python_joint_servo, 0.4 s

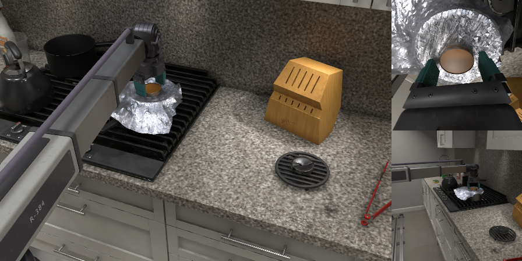R joints -9 210 210 0 -90 -66, 860 127 145, 0 0 -100, 96 -27 0, 83. Torso joints 776. Base. Camera -207 -477 871, 74 31 -60, 38 -93 -1
arm.servo_j([-0.156, 0.210, 0.210, 0.002, -1.570, -1.147])
arm.gripper.move(0.083)
torso.move(0.776)
base.move(0.000, 0.000, 0.000)

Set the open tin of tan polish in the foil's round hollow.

torso.move(0.822)
